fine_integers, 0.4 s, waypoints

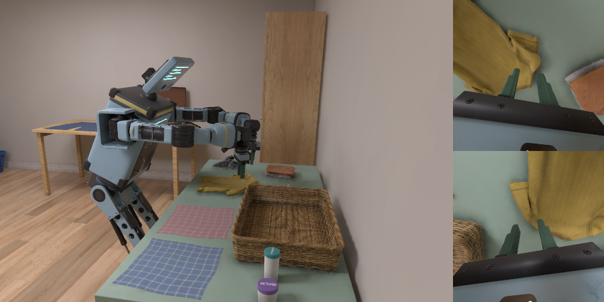R 608 -111 102, 0 6 -100, -41 91 5, 35. L 620 120 98, -5 -15 -99, 79 59 -13, 35. Base. Camera 785 -1638 622, -16 95 -25, 99 17 1
60756,-11070,10196,-6647,30599,879,3502,61983,12020,9755,13859,27896,-2451,3476,0,0,0

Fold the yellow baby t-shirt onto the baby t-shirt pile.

55787,-16425,14012,-3851,30953,1969,3802,58771,17078,12916,9813,29295,-2185,3776,-1,3,0
